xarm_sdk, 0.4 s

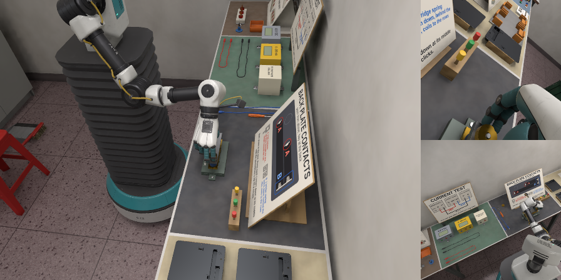R 486 -436 87, 0 1 -100, -5 -100 -1, 21, tips 12 29 123, 23 65 125, 6 64 123, -9 40 63, -21 39 57. Base. Camera 624 -1134 877, -14 69 -71, 99 15 -5
arm.set_servo_cartesian([486.4, -435.9, 86.7, -179.2, 0.1, -2.8])
arm.set_gripper_position(184)
arm.move_thumb(12.4, 28.9, 123.2)
arm.move_index(23.5, 65.2, 124.5)
arm.move_middle(6.1, 64.1, 123.4)
arm.move_ring(-9.5, 39.8, 62.7)
arm.move_little(-21.1, 39.4, 56.8)
base.move(0.0, 0.0, 0.0)

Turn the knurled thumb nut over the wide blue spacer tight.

arm.set_servo_cartesian([487.3, -436.8, 88.0, -179.8, 0.5, -20.2])
arm.set_gripper_position(45)
arm.move_thumb(18.7, 49.3, 117.2)
arm.move_index(22.3, 54.7, 121.4)
arm.move_middle(5.3, 56.0, 121.5)
arm.move_ring(-9.4, 39.8, 58.8)
arm.move_little(-20.7, 39.7, 54.0)
